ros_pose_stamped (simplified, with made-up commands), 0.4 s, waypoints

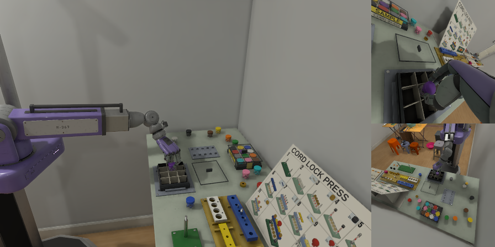R 644 218 875, 0 -4 -100, 89 -45 2, 29, tips 15 23 122, 23 67 122, 6 66 123, -8 29 64, -17 31 57. Base. Camera 823 -731 1539, -11 90 -43, 99 13 1
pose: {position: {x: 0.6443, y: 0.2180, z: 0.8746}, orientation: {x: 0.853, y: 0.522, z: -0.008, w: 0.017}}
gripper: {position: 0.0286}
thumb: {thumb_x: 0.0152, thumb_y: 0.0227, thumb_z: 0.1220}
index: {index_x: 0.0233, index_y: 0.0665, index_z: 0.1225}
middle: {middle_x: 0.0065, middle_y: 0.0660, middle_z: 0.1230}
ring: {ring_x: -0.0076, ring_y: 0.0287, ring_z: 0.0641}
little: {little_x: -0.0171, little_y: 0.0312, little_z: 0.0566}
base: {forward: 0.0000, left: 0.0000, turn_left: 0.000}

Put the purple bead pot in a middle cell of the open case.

pose: {position: {x: 0.6441, y: 0.2174, z: 0.8566}, orientation: {x: 0.853, y: 0.522, z: -0.008, w: 0.017}}
gripper: {position: 0.0132}
thumb: {thumb_x: 0.0161, thumb_y: 0.0378, thumb_z: 0.1180}
index: {index_x: 0.0222, index_y: 0.0593, index_z: 0.1208}
middle: {middle_x: 0.0062, middle_y: 0.0578, middle_z: 0.1200}
ring: {ring_x: -0.0078, ring_y: 0.0288, ring_z: 0.0636}
little: {little_x: -0.0165, little_y: 0.0311, little_z: 0.0575}
